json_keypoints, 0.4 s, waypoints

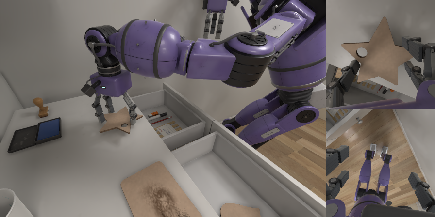R 333 17 1110, 0 0 -100, 0 -100 0, 128. L 600 522 916, 0 0 -100, 100 -8 0, 96. Camera 339 881 1242, 23 -79 -57, -96 -27 0
{"right": {"points": [332.8, 17.2, 1229.9, 332.7, 91.2, 1109.9, 332.8, -56.7, 1110.0]}, "left": {"points": [599.9, 521.9, 1035.9, 658.0, 517.6, 916.0, 542.1, 526.6, 915.9]}}

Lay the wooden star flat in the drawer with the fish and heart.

{"right": {"points": [332.6, 17.2, 1230.0, 332.6, 91.2, 1110.0, 332.7, -56.8, 1110.0]}, "left": {"points": [440.8, 523.4, 1033.4, 495.4, 512.2, 913.7, 387.1, 534.4, 913.2]}}
